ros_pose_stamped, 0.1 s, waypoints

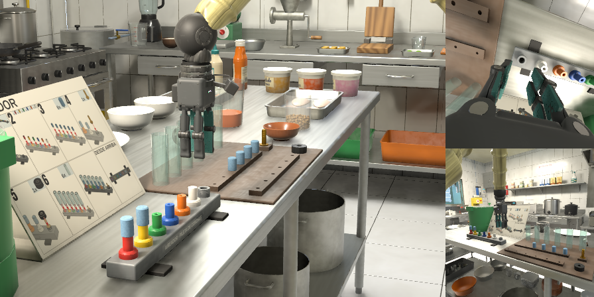R 755 -176 1020, 0 0 -100, 40 92 0, 41. Base. Camera 803 1325 1388, -6 -97 -24, -100 7 -1
pose: {position: {x: 0.7554, y: -0.1755, z: 1.0200}, orientation: {x: 0.203, y: 0.979, z: 0.001, w: 0.000}}
gripper: {position: 0.0411}
base: {forward: 0.0000, left: 0.0000, turn_left: 0.000}

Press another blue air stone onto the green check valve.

pose: {position: {x: 0.7321, y: -0.2240, z: 1.0200}, orientation: {x: 0.202, y: 0.979, z: 0.001, w: -0.006}}
base: {forward: -0.0005, left: 0.0000, turn_left: 0.001}
